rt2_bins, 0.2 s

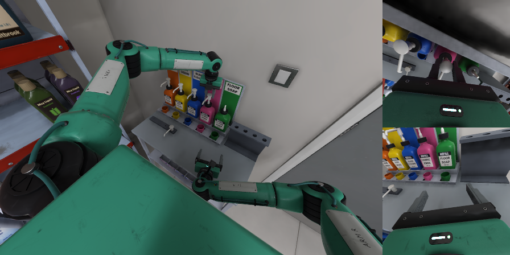R 463 145 107, 92 25 -29, 26 -96 0, 100. L 732 311 252, 14 3 -99, 21 -98 0, 30. Base. Camera 120 44 732, 54 35 -76, 55 -84 0

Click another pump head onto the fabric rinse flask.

0 128 128 128 128 128 128 23 128 128 127 128 128 128 206 128 128 128
